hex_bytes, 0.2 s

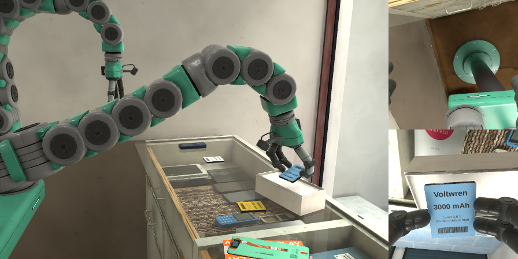R 258 323 879, 30 94 16, -50 1 86, 42, tips 0 -32 131, 12 28 131, -12 28 131. L -275 220 1272, 0 100 0, 1 0 -100, 126, tips 0 75 145, 12 -74 147, -12 -74 147. Camera 1361, 0 24 97, 100 -1 0

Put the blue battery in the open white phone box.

7FA78B81F7FD7E47F8C798008008008008008008008008008008018008008007FF000800800800800800800800800800
